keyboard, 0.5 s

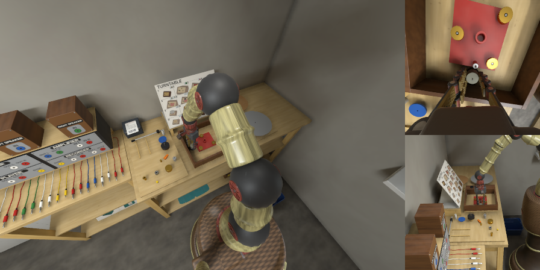R -66 846 537, 0 100 -1, 64 -1 -77, 30. Base. Camera 899, 0 80 59, 100 0 0

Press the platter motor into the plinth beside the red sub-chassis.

> s1 z11
